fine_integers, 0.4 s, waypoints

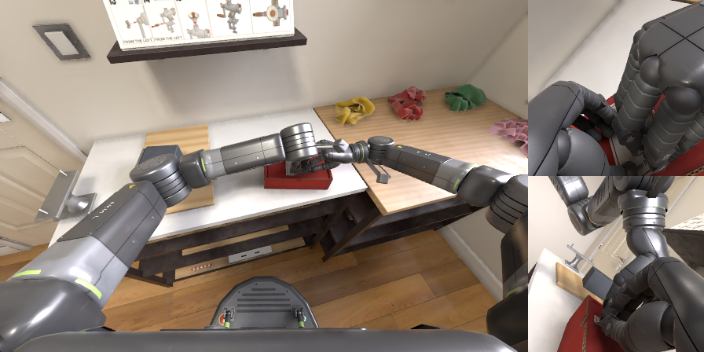R 464 -137 87, -4 74 -67, -6 66 75, 0, tips 16 42 124, 21 54 125, 5 54 123, -13 51 121, -28 53 109. L 496 -94 78, 3 -1 -100, -100 2 -3, 35, tips 15 -21 124, 20 -69 125, 4 -72 125, -12 -73 122, -27 -75 110. Base. Camera 102 -1 538, 60 0 -80, -1 -100 0
46366,-13663,8713,1192,-28530,-12777,0,1623,4227,12391,2115,5354,12508,468,5363,12308,-1275,5137,12092,-2787,5270,10949,49636,-9423,7773,-21895,22338,-392,3474,1522,-2092,12425,2000,-6942,12478,420,-7189,12467,-1235,-7285,12153,-2746,-7455,10953,0,0,0

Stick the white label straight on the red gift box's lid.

46455,-13700,8725,1166,-28504,-12780,218,1613,3873,12410,2142,5680,12523,467,5705,12316,-1282,5493,12105,-2780,5621,10948,49389,-9309,6408,-21908,22450,-12,3700,1456,-2190,12442,2274,-7555,12625,405,-7231,12513,-1239,-7303,12153,-2750,-7439,10953,0,-9,-3
